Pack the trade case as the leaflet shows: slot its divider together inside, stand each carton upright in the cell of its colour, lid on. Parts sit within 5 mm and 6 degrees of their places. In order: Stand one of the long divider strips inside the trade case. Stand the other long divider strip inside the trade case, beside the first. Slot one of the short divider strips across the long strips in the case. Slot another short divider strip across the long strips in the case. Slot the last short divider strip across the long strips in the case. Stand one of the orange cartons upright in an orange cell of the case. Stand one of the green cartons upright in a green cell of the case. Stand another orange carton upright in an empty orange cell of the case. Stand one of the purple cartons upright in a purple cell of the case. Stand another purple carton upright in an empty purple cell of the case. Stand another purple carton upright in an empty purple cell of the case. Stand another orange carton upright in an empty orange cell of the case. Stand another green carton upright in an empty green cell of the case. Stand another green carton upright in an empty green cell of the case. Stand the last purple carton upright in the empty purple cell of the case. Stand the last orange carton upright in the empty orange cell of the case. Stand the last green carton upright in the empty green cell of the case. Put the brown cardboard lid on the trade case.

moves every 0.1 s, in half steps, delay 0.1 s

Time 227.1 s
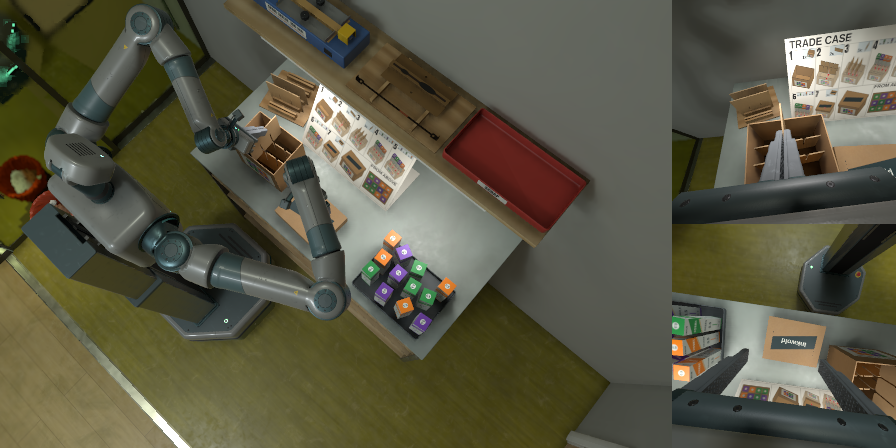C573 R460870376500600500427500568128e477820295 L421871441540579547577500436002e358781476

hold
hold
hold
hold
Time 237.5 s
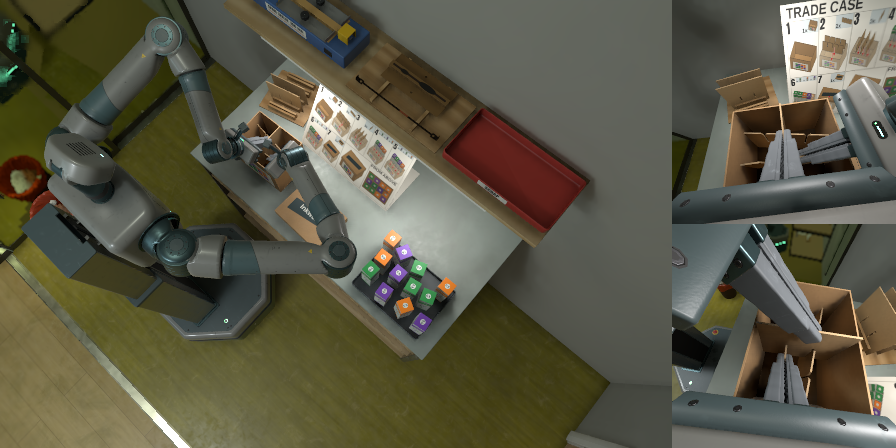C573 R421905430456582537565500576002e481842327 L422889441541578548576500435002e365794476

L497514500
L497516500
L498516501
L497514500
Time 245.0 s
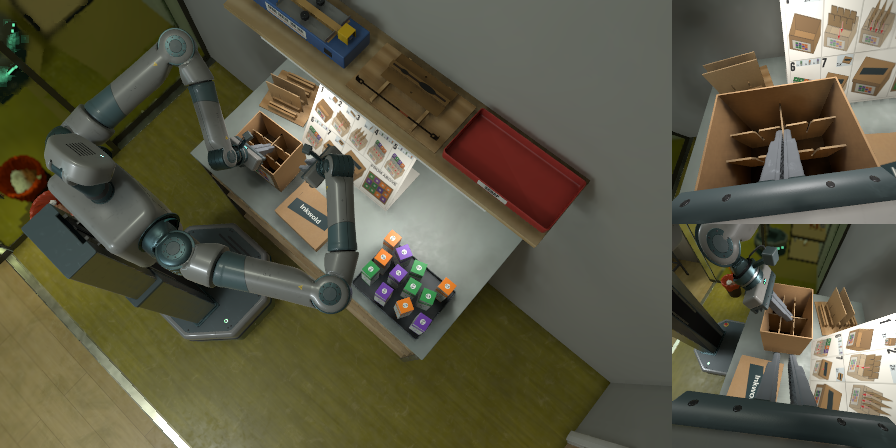C573 R456868408456582537565500576016e478825299 L421903441541578548576500435015e369806476

L497498500
hold
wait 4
R496498501
hold
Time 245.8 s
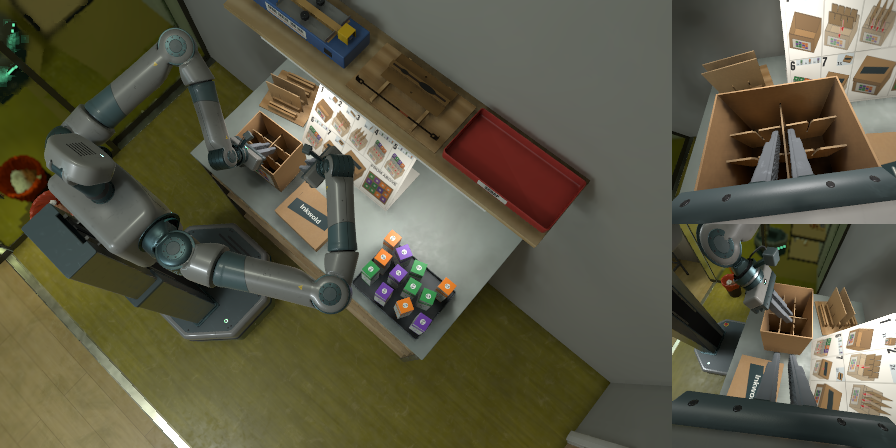C573 R456868408456582537565500576016e478825299 L421904441540578547576500435016e369806476

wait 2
L497480500
L497460500
L497432500
L497414500
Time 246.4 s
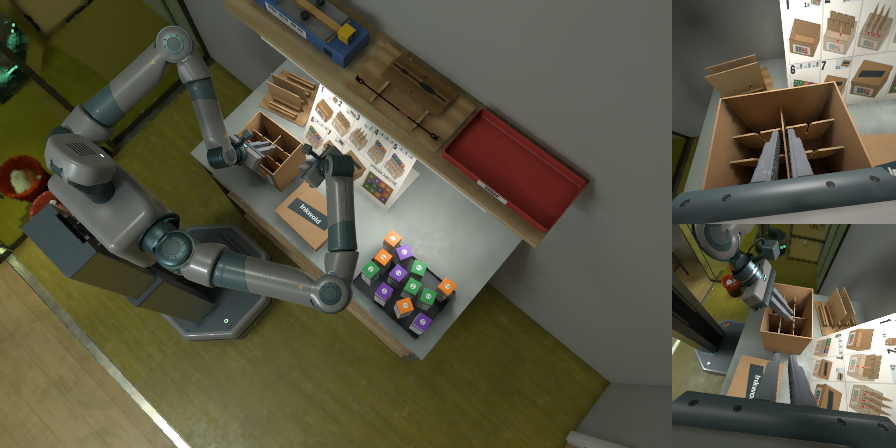C573 R456868408456582537565500576016e478825299 L422899441540578547576500435016e368804476

L496408501500498500500
L492414506498494501500
L481436517492484506500
R498498501 L471458528486476511500
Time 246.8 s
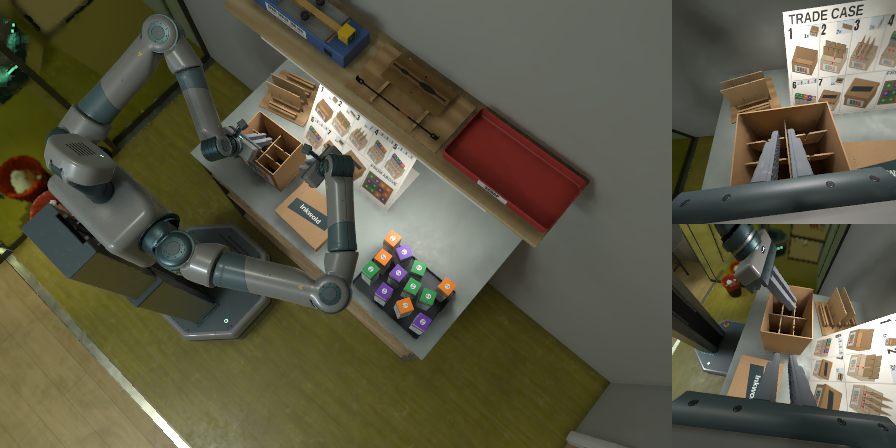C573 R456868408456582537565500576016e478825299 L421884441539579548577500437016e363792477

L462474539478466514500
L456480544474460515500
L453484547471456515500
L453486547470456513500e444504548
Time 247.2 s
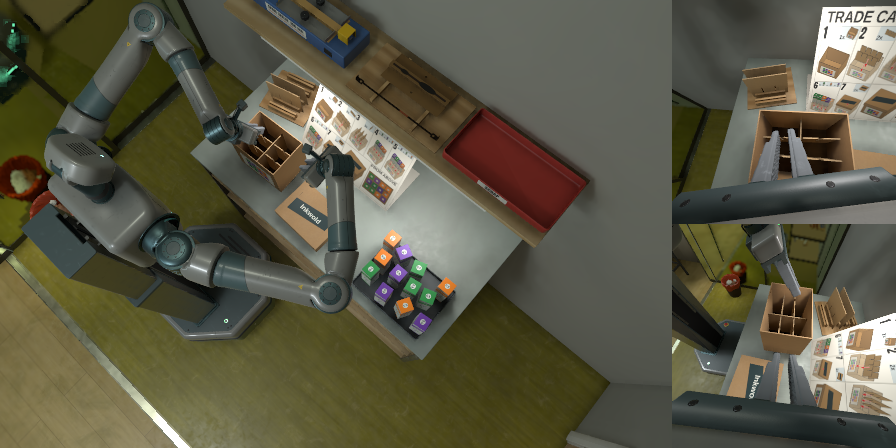C573 R456868408456582537565500576016e478825299 L415879448522588543589500455016e355789483

L454486545469458512500
L455486547469458509503
L457490549468458507500
L461494550466456506500
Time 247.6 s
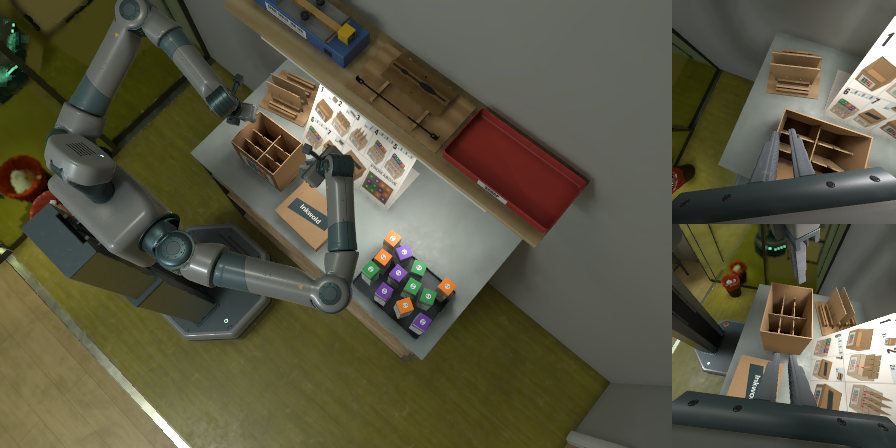C573 R456868408456582537565500576016e478825299 L407877457506596528598500480019e344790493

L464506545467456503500
L466520538467456500500
L470534526469458499500
L473544518469458496503
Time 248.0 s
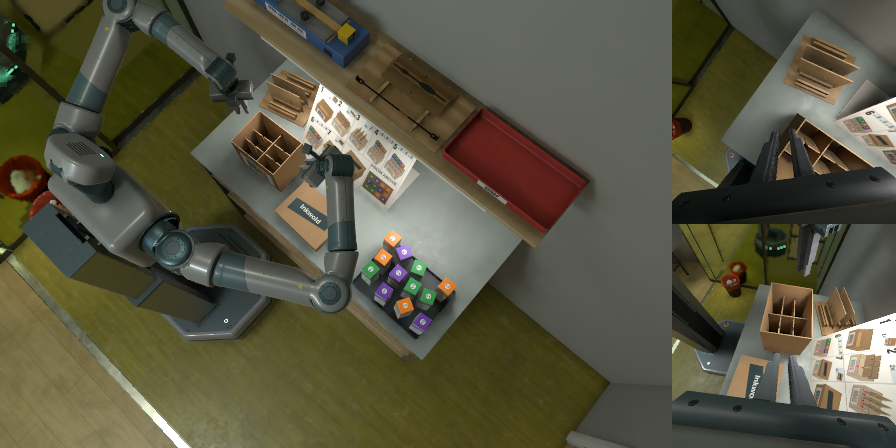C573 R456868408456582537565500576016e478825299 L401879465499600508600500508019e331796503

L477548513470458493500e436558539
L480548510468456492500e434558536
L487546513469456489500e432558532
L494544515469456486500
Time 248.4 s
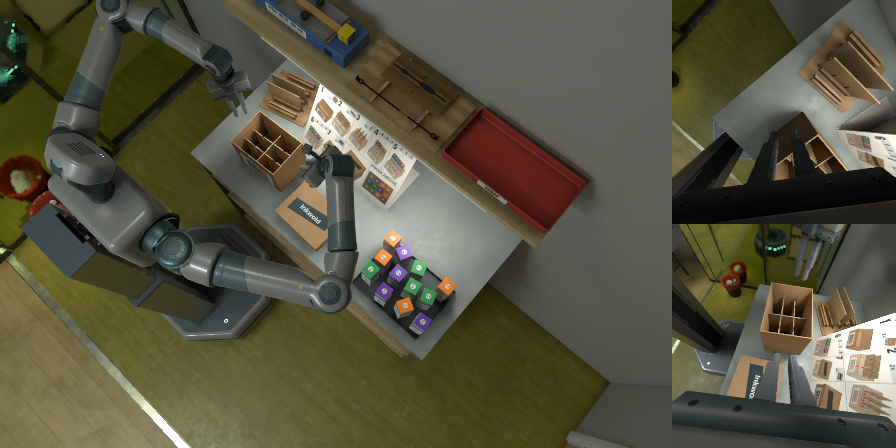C573 R456868408456582537565500576016e478825299 L397888467504599488594500535022e319806510

L506538521472458484500
L517532525474458482500
L530524532475460481500
L542518541475460481500
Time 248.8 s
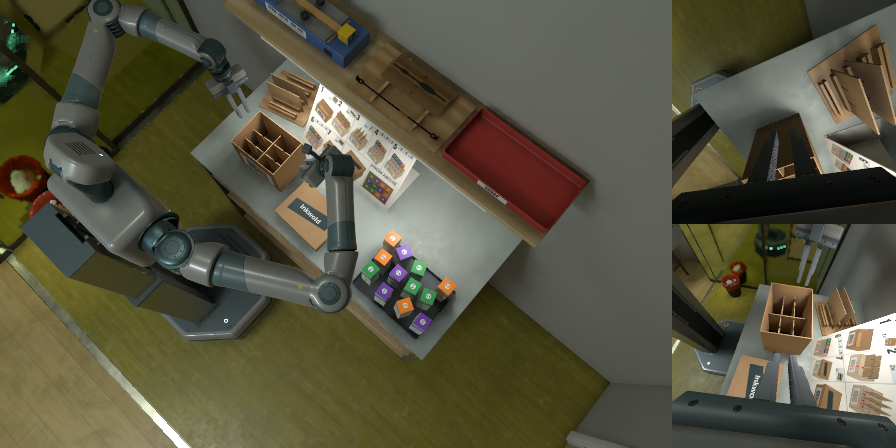C573 R456868408456582537565500576016e478825299 L399895471519595474581500559022e307817515

L560506552477462480500e476544505
L578498561481464479500e498536501
L592488570484466479500e516526498
L599484573487470480500
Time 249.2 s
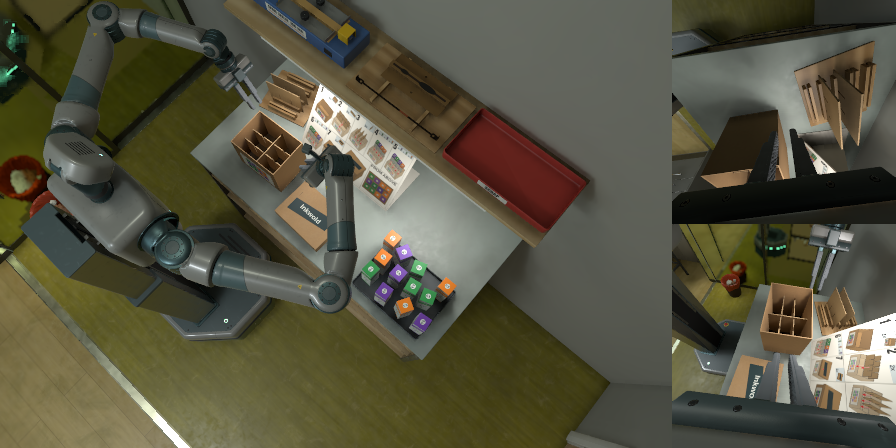C573 R456868408456582537565500576016e478825299 L411896481537587468565501576022e302825516

L599480570489474483500
L592484563492478486500
L571490549494484489500
L547498532497490492500
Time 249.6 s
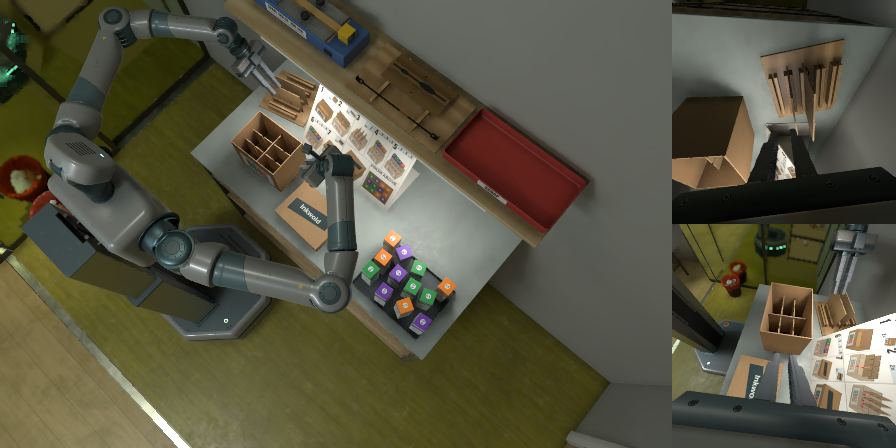C573 R456868408456582537565500576016e478825299 L429893494550581468552501585022e309830515

L522500516
hold
hold
L497498500
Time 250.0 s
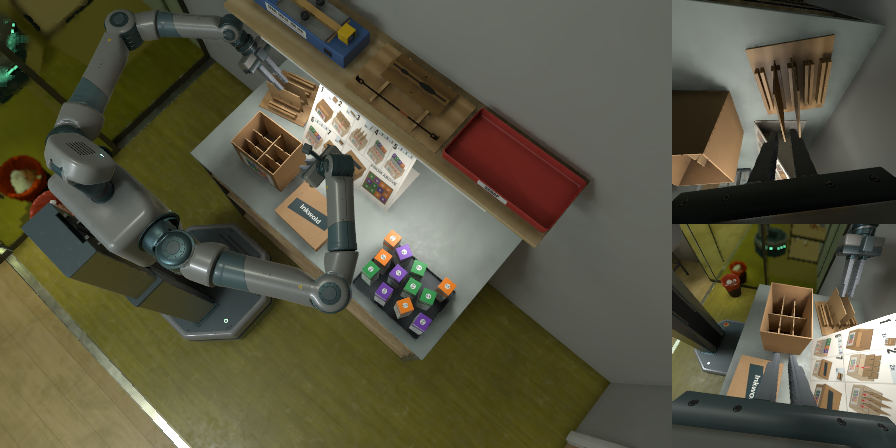C573 R456868408456582537565500576016e478825299 L433894497553579469550501587022e313832514

hold
R497498500 L497500500
L499510498502498499500e502502499
L500520497e506506498
L499532498500498497500e506516498
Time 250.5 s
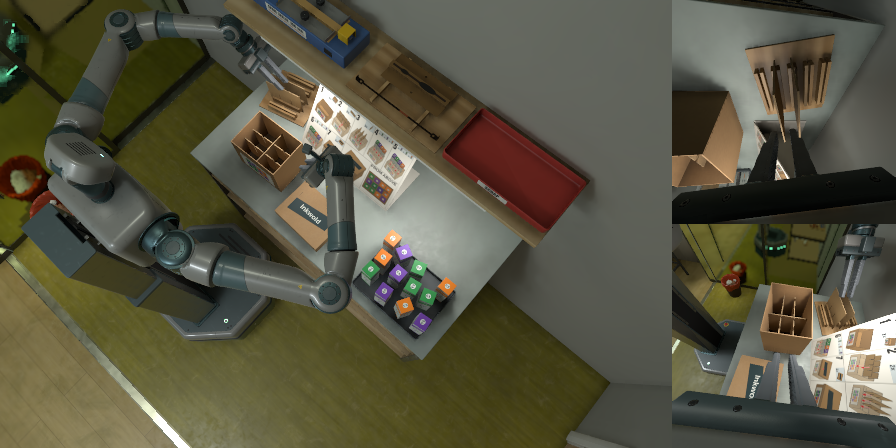C573 R456868408456582537565500576016e478825299 L433894497553579469550500587022e312832514

L499540498
L497540500
L497532500
L497520500
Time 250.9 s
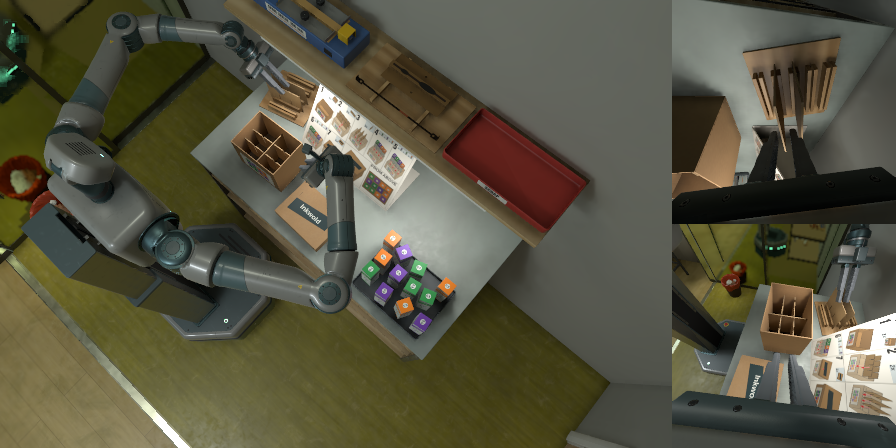C573 R456868408456582537565500576016e478825299 L434901497554579470549500587022e313835513

hold
hold
hold
L496498498500500500478
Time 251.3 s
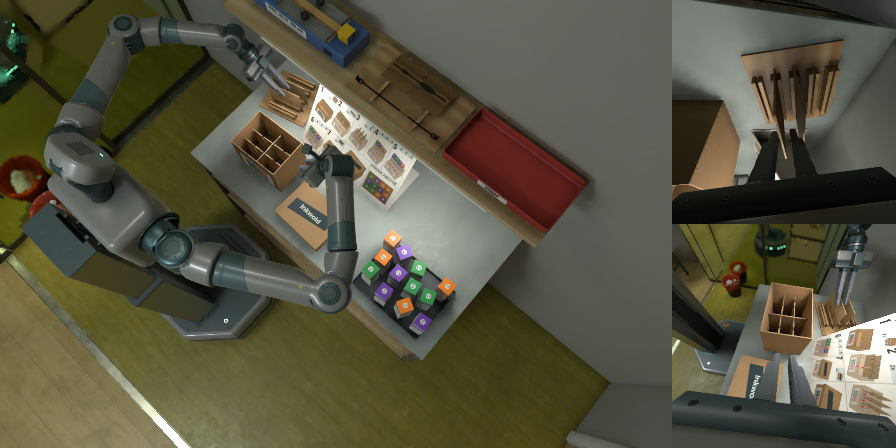C573 R456868408456582537565500576016e478825299 L434904497554579470549500587022e313837513

hold
hold
L497498500
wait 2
L497486500
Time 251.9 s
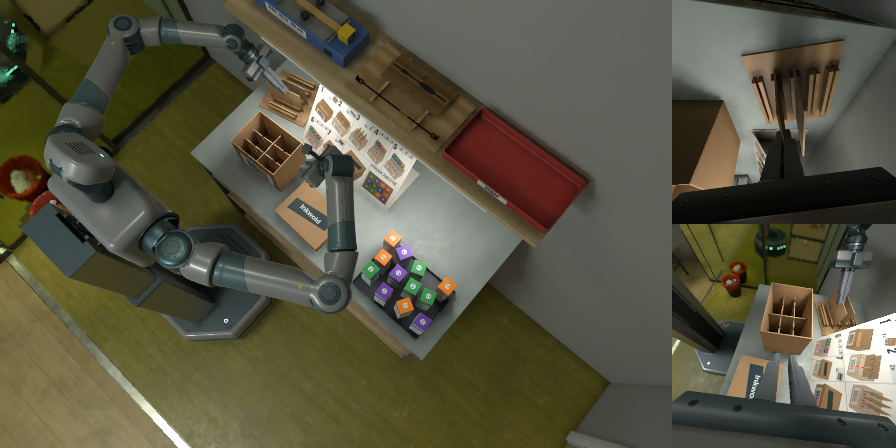C573 R456868408456582537565500576016e478825299 L434904497554579470549500587002e313837513

L497470500
L497450500
L496440498
L487442490500490500500e486460505
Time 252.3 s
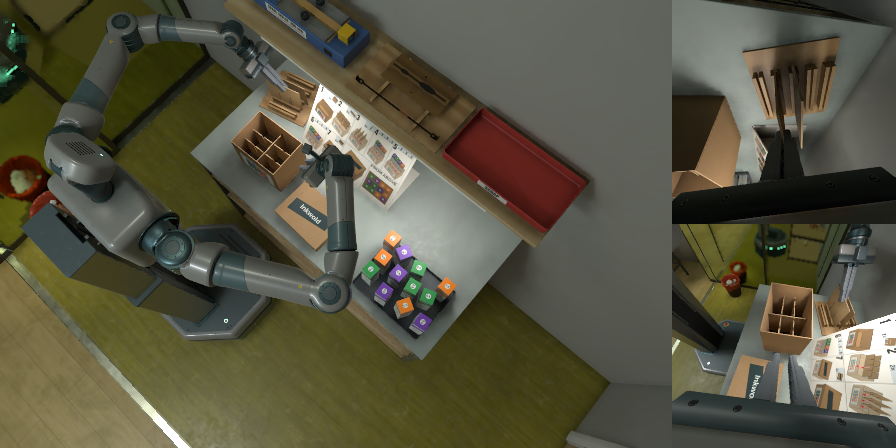C573 R456868408456582537565500576016e478825299 L434898497554579470549500587002e312835513

L474454480500480500500e472450509
Re502508506 L460464465500468500500e457444510
L449472456500460500500e453450508
L444472450498456501500e455466507
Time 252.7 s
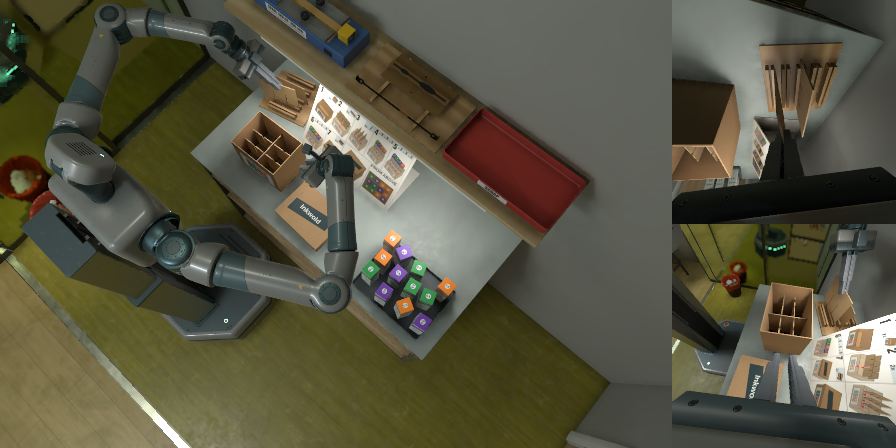C573 R456868408456582537565500576016e478826299 L429890493558579478536499593002e307826515

L444474450498454501500e465482504
Re504496505 L446462453498452501500e474484502
L450448458500450500500
L455424464499450498500
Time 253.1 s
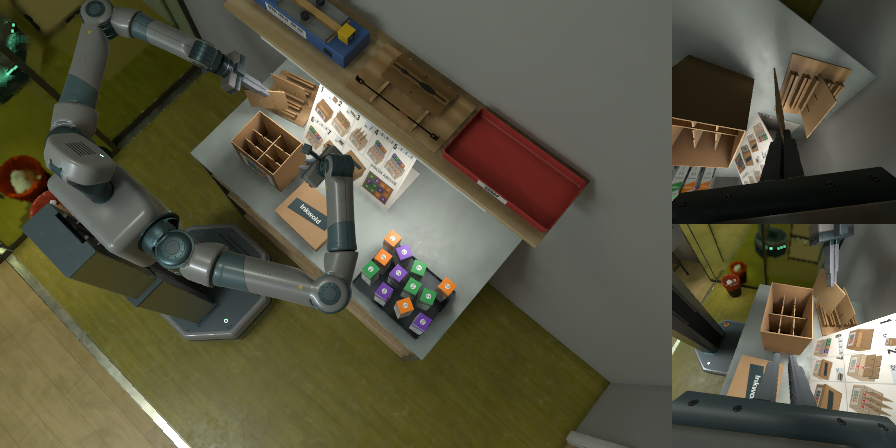C573 R456868408456582537565500576016e478826299 L419885484561579496507499600002e299821516

L463404468499452498500
L473390468498456501500
L485384464498458501500e548416481
L493392448498460501500e568406470
